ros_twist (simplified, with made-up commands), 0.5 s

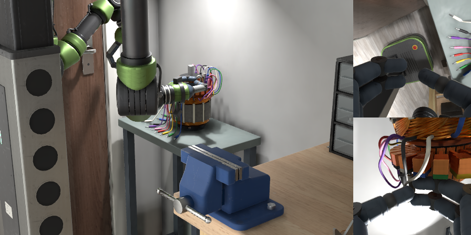R 511 110 175, 92 39 4, -39 92 0, 0, tips 0 -6 128, 12 9 131, -12 4 130. L 334 272 209, -18 8 -98, 86 -47 -19, 13, tips 0 16 130, 12 -14 131, -12 -14 131. Base. Camera -618 -1354 672, 55 77 -32, 81 -59 -1

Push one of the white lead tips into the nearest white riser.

right_twist: {linear: {x: 0.000, y: 0.000, z: -0.016}, angular: {x: 0.00, y: 0.00, z: 0.00}}
right_gripper: {position: 0.000}
right_thumb: {thumb_x: 0.000, thumb_y: 0.000, thumb_z: 0.000}
right_index: {index_x: 0.000, index_y: -0.001, index_z: -0.002}
right_middle: {middle_x: 0.000, middle_y: 0.000, middle_z: 0.000}
left_twist: {linear: {x: -0.001, y: 0.000, z: 0.000}, angular: {x: 0.00, y: 0.00, z: 0.00}}
left_gripper: {position: 0.013}
left_thumb: {thumb_x: 0.000, thumb_y: 0.000, thumb_z: 0.000}
left_index: {index_x: 0.000, index_y: 0.000, index_z: 0.000}
left_middle: {middle_x: 0.000, middle_y: 0.000, middle_z: 0.000}
cmd_vel: {linear: {x: 0.000, y: 0.000}, angular: {z: 0.000}}
